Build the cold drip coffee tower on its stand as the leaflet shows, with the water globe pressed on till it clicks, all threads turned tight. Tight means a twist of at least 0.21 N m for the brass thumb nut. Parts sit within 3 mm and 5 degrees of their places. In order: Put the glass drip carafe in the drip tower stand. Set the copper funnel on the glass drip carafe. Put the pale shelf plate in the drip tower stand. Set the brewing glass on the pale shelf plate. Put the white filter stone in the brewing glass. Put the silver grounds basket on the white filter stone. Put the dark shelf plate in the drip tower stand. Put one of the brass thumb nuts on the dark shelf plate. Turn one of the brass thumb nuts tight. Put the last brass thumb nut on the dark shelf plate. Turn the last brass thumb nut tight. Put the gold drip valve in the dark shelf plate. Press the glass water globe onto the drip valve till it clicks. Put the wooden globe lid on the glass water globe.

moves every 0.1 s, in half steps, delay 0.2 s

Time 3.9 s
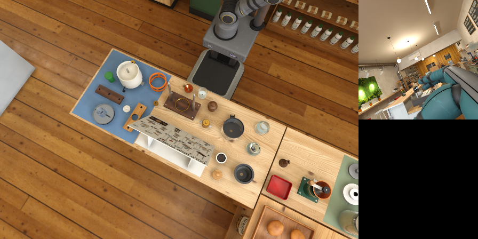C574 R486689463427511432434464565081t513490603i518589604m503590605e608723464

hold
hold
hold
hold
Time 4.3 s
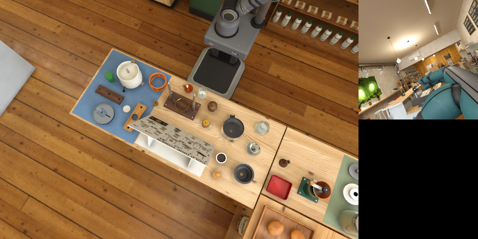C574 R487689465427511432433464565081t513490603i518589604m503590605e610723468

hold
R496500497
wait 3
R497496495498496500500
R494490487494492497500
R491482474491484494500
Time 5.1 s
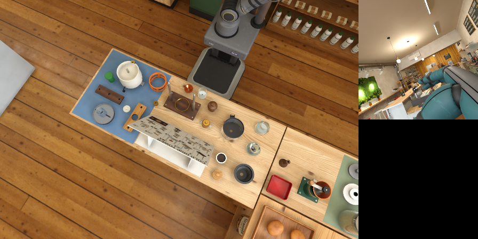C574 R487689465427511432434464565081t513490603i518589604m503590605e610723468

R487474461486474489500e476476518
R485468448483466483500e466468528
R483464440478458476500e454460536
R478472425478454467500e445456543
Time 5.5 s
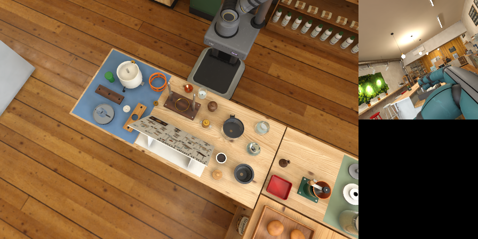C574 R486686461435510425426470560081t513490603i518589604m503590605e608721469

R475500408485452461500e441456554
R476532390497456461500e442462560
R481560372507458463500e441468562
R493576356515458464500e436472557
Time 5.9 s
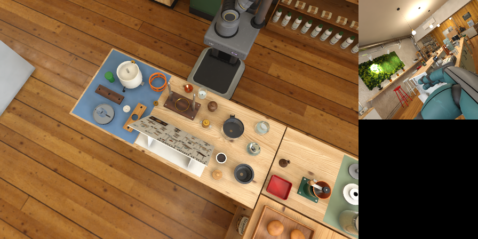C574 R484682448457511410410490542081t513490603i518589604m503590605e600715476

R506586340521458465500e428474547
R521594327526456468500e420476536
R539598318530456471500e414478522
R560602310533456476500e413482506
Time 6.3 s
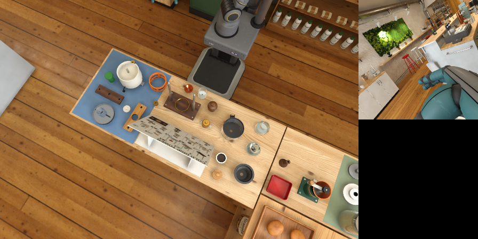C574 R484695425483524405402507519081t513490603i518589604m503590605e590710485

R584606306536456480500e415486488
R608608305537456489500e420490471
R632608309538456495500e429494454
R655608316536456501500e442498440
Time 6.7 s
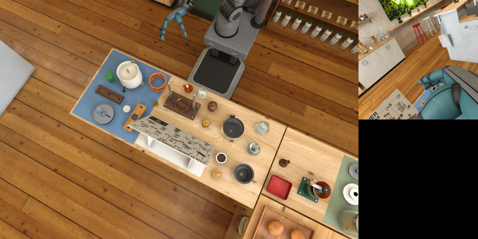C574 R494712394510542410402519498081t513490603i518589604m503590605e576706487

R677604330535456507500
R692602345530456512500
R705594364525456517500
R714588382521458520500e505514422
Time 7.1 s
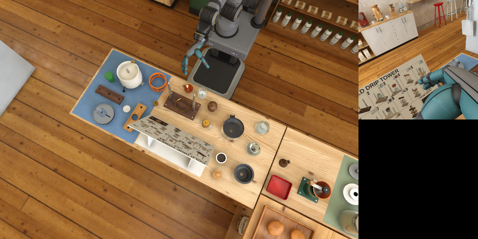C574 R520730365530560426405522478081t513490603i518589604m503590605e566706479

R718582403516460521500e520516424
R718576423512460523500e535518431
R712568443508462522500
R701560461504464521500
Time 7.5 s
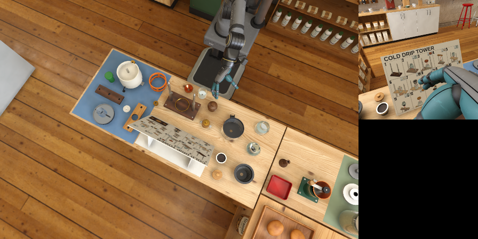C574 R554745347539572442410516459081t513490603i518589604m503590605e565708466

R684552474501468518500
R663544486499470516500
R640538494497474514500
R612530501496480511500
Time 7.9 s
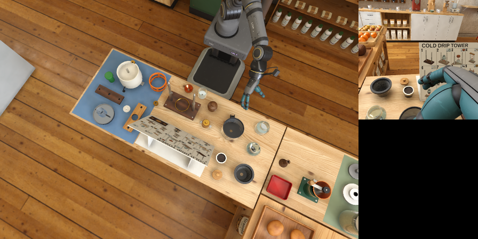C574 R586755340540578452418507443081t513490603i518589604m503590605e572711457

R583522503497484507500
R554512504
R526506501500494502500
R510502500
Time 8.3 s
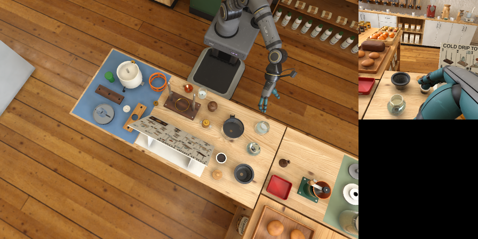C574 R604760340540580455425501434081t513490603i518589604m503590605e577713454

hold
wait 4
R494498501
hold
hold
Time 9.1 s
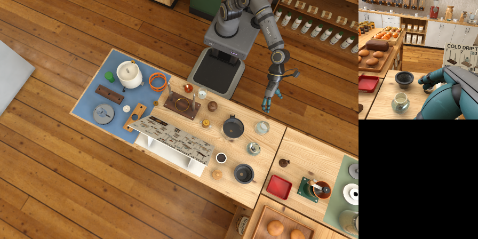C574 R607761340541580456426500432081t513490603i518589604m503590605e578714453

R496498501
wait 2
R498500500
R498510500e504512501
R498522500e504526501
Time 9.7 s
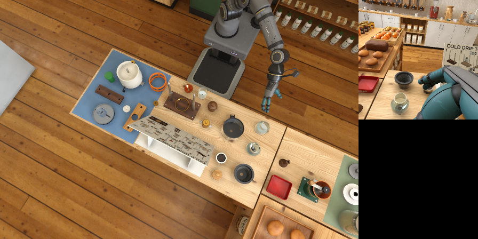C574 R606761340541580456426500433081t513490603i518589604m503590605e578714453

R498540502e502542502
R498552502e502552500
R498566502e502556500
R498564500e502556498
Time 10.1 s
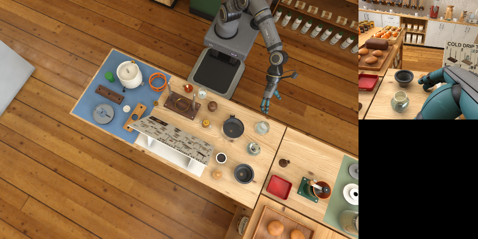C574 R606765340541580456426500433081t513490603i518589604m503590605e578717453

R498560500e500556498
R498556500e500556500
R498554502e500556500
R498554502e500556500
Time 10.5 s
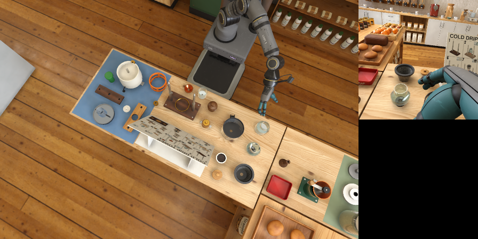C574 R606775340541580456426500432081t513490603i518589604m503590605e579726453

R498554500e500556500
R496554499e500556500
R496554499e500556500
R498554500e500556500
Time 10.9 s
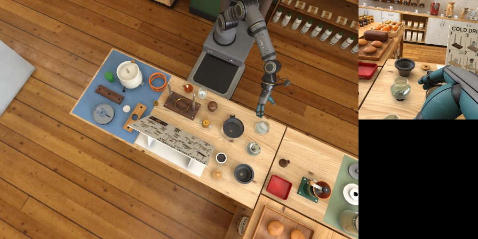C574 R606784340541580456426500433081t513490603i518589604m503590605e579735453

R498554502e500556500
R498554502e500556500
R498550502e500556502
R498538500e498552502
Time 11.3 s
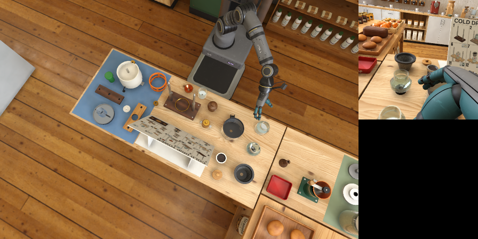C574 R606793340541580456426500433081t513490603i518589604m503590605e579744453

R498524500e498536500
hold
hold
hold
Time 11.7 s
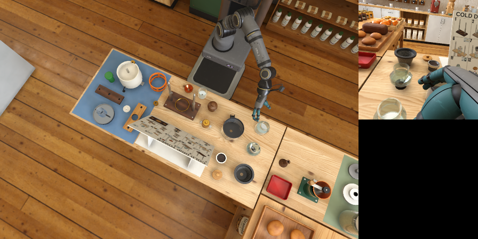C574 R606799340541580456426500433081t513490603i518589604m503590605e578752453

R503520484t500501500i500499500m500499500
R510542467t500506501i500494501m500493500
R518562450t500509501i500493501
R523572445t500514503i500488502m500494500
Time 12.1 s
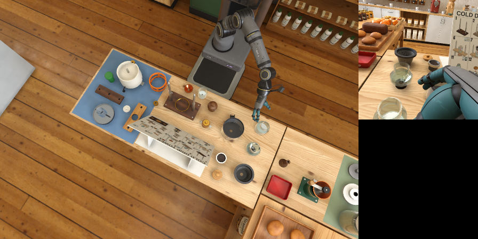C574 R607801339541580456426500433081t513490603i518588605m503589605e579753453

R524570450t500503500i500498500m500499500
R524560462t500502500i500498500m500499500
R517540477t501518500i500490501m500493500
Rt500499500i500500499m500498500
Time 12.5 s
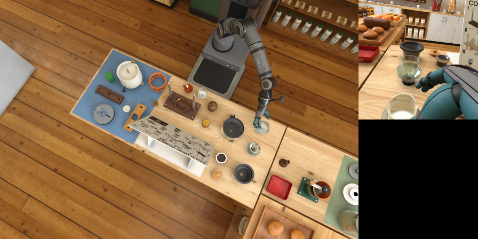C574 R610812331540580456426500433068t513501605i518579606m503583605e582759444

R503506496t500505500i500497500m500497500
Rt500491499i500505499
hold
hold
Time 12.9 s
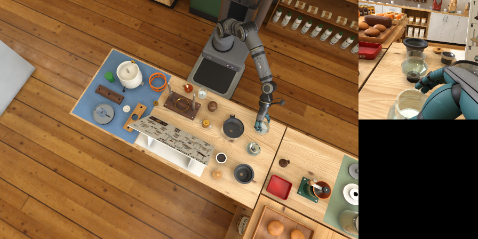C574 R612816329541580456426500432059t513506606i518576606m503579605e584763441

Rt500501499i500496500m500495500
Ri500496500
Rt500503500i500496500m500495500
Rt500505500i500496500m500495500
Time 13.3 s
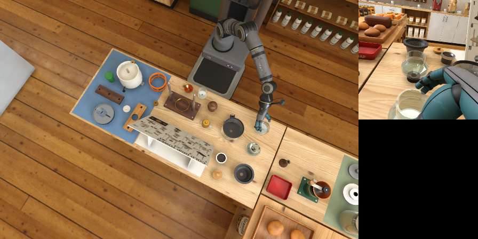C574 R612816328541580456426500433062t513502605i518576606m504576605e584763441

Rt500505500i500496500m500495500
Ri500496500m500495500
Rt500504500i500496500m500495500
Rt500505500i500495500m500495500
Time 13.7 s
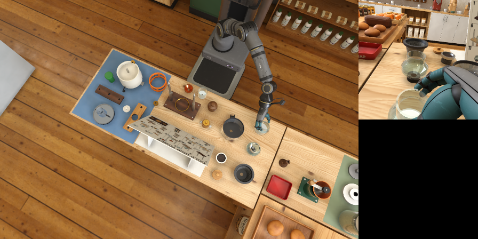C574 R612816329541580456426500433051t513507605i518571606m504570605e584763441

Rm500495500
Rt499500500i500495500m500501500
Rt500503500i500498500m500499500
Rt500511499i500494499m500496499
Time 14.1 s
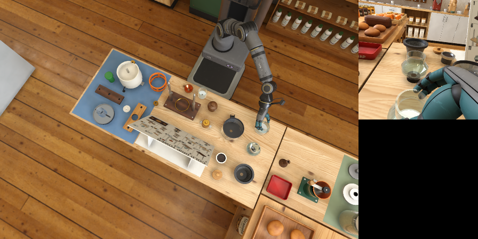C574 R612816328541580456426500433045t513510605i518567606m504566606e584763441

Rt501519497i500490498m500493498
Rt501520497i500488498
R496486501t501521496i499487497m500492498
R493464505i499487498
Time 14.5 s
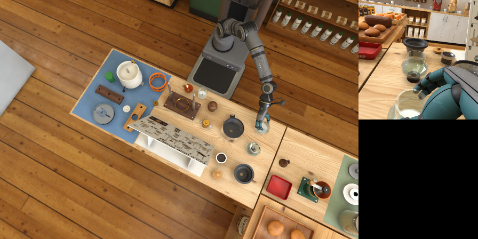C574 R612816328541580456426500433042t513511604i518566605m503566605e584763441

R483438517500504500500
R467418534500506500500t502520496
R447410555500510500500
R430408568500514500500
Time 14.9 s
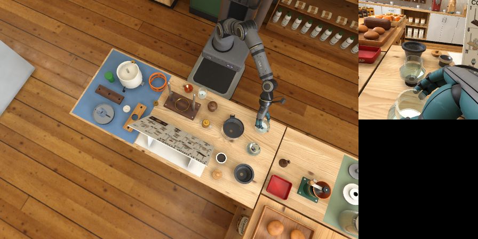C574 R611810330540580455426500433042t512512604i517566605m503565605e583762442

R417412574500518500500
R409420574500520500500
R403426573500524500500
R395432572500528500500
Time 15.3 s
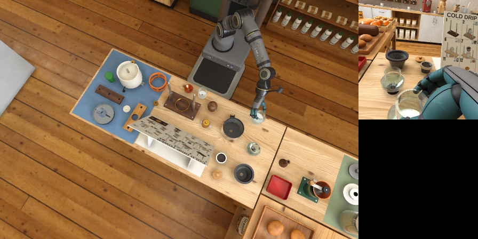C574 R600796340537580452421500439042t513512604i517566605m503565605e578753453

R391436569502530500500
R388440566502534500500
R384444564502536500500
R382446563500538500500
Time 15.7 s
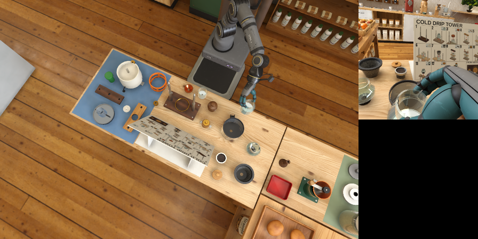C574 R584785351529580447413500452042t513512604i517566605m503565605e573747466

R380456563500538500500
R378468562500540500500
R376486562500540500500
R375502560500538500500
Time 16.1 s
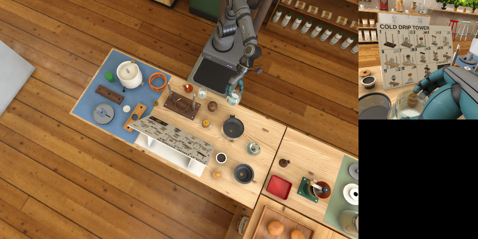C574 R564777361518580442404500471042t513512604i517566605m503565605e569745475

R375518558500536500500
R375534556502534500500
R378544552502532500500
R380554551500530500500
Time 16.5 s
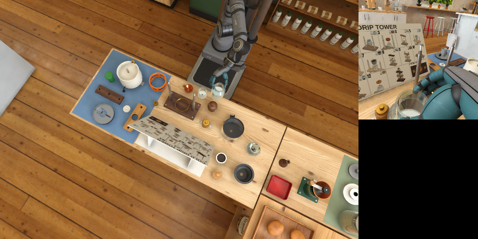C574 R544777371505579440400500491042t513512604i517566605m503565605e567745482

R383560549500530500500
R385566547500528500500
R389566546502526500500
R398566542502524500500
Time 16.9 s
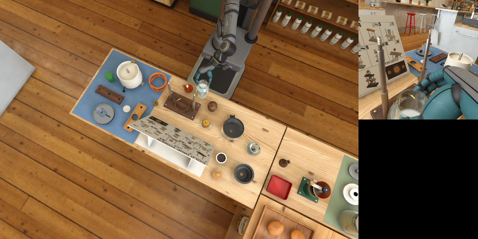C574 R525786379495580440400500508042t513512604i517566605m503565605e566745485

R420554534500518500500
R449534521500512500500
hold
hold
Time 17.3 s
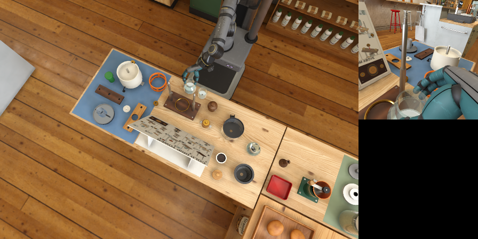C574 R509796386488580441402500520042t513512604i517566605m503565605e565745483

hold
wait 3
R502500498
hold
hold
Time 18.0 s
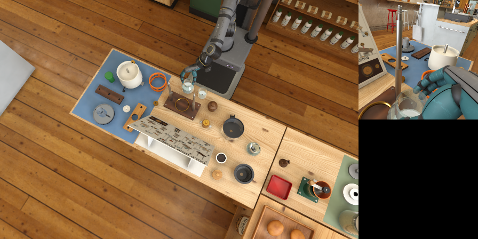C574 R507797387487580441402500522042t513512604i517566605m503565605e565745483

hold
hold
R492508480
R483516460
R472528436
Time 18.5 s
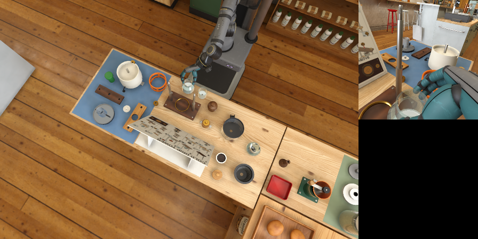C574 R508797386487580441402500522042t513512604i517566605m503565605e565745483

R466534420502500500500
R463538414
R465538416
R472536436
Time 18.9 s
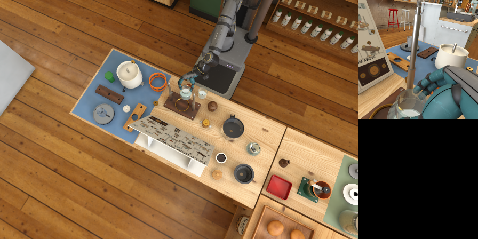C574 R504802376487580442402500522042t513512604i517566605m503565605e565746472

R480536455
R488534477500500500500
R494530491
R498522498
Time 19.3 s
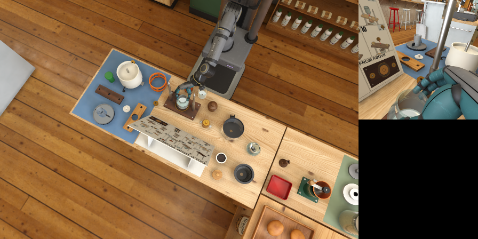C574 R499808366487581442402500522042t513512604i517566605m503565605e563750459

R500512500
hold
hold
Rt500515498i500490499m501494500
